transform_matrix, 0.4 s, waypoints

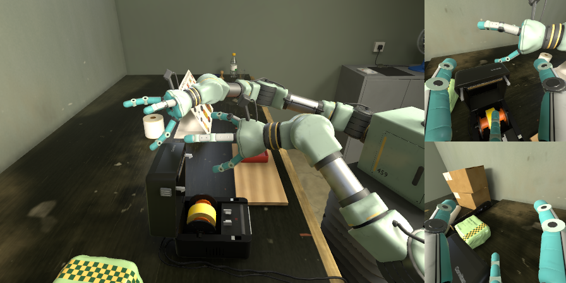R 794 -267 1171, 92 34 -17, 16 -76 -63, 142, tips 0 -83 146, 71 41 147, -71 42 146. L 652 -130 1150, 70 -66 -28, -49 -73 48, 142, tips 0 82 147, 71 -41 147, -70 -40 147. Base. Camera 824 402 1456, -28 -83 -48, -94 33 -1
right matrix: 0.344 0.163 0.925 0.794 -0.552 -0.762 0.340 -0.267 0.760 -0.627 -0.172 1.171; gripper: 0.142; thumb: 0.000 -0.083 0.146; index: 0.071 0.041 0.147; middle: -0.071 0.042 0.146
left matrix: 0.517 -0.492 0.701 0.652 0.201 -0.726 -0.658 -0.130 0.832 0.481 -0.277 1.150; gripper: 0.142; thumb: 0.000 0.082 0.147; index: 0.071 -0.041 0.147; middle: -0.070 -0.040 0.147
base: 0.000 0.000 0.000

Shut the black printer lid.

right matrix: 0.345 0.162 0.924 0.750 -0.559 -0.756 0.341 -0.248 0.754 -0.634 -0.171 1.186; thumb: 0.000 -0.082 0.147; middle: -0.074 0.039 0.146
left matrix: 0.516 -0.492 0.702 0.652 0.202 -0.726 -0.657 -0.129 0.833 0.480 -0.275 1.150; middle: -0.071 -0.040 0.147
